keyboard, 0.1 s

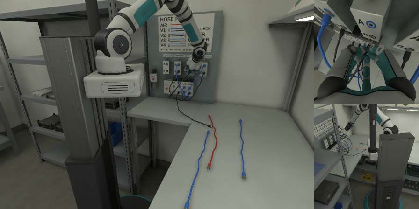R 241 259 1281, -11 72 69, 49 64 -59, 10, tips 0 -13 147, 13 -4 147, 8 11 146, -8 11 146, -12 -5 146. Base. Camera 530, -1 37 93, 100 2 0

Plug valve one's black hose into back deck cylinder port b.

> f1 w2 q2 x2
